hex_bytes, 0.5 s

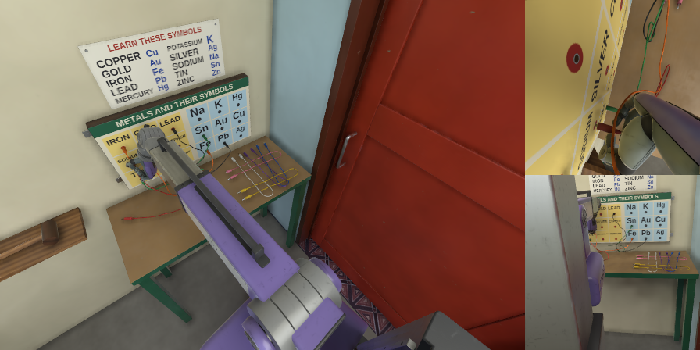R -500 668 619, -91 41 -7, 39 90 18, 2, tips 18 32 104, 18 62 104, 7 36 86, -8 31 77, -18 32 70. Base. Camera 855, 0 74 67, 100 0 0

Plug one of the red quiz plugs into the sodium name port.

7CC8137F685C85675EFFF7F17FB8037FF7DE7FC80181382F8028058227FD80D824800800800
